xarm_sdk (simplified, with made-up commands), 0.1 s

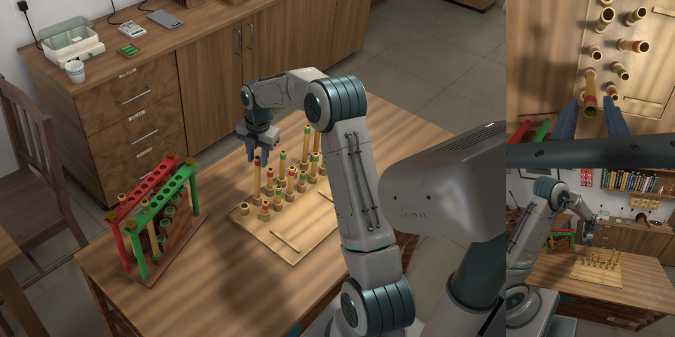R 575 -234 190, 0 0 -100, -97 -25 0, 32. Base. Camera -96 516 1119, 49 -53 -69, -74 -68 0
arm.set_servo_cartesian([575.2, -233.8, 189.9, 179.9, -0.1, -75.6])
arm.set_gripper_position(251)
base.move(0.0, 0.0, 0.0)

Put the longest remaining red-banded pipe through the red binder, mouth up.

arm.set_servo_cartesian([575.3, -233.8, 179.8, 180.0, -0.1, -75.6])
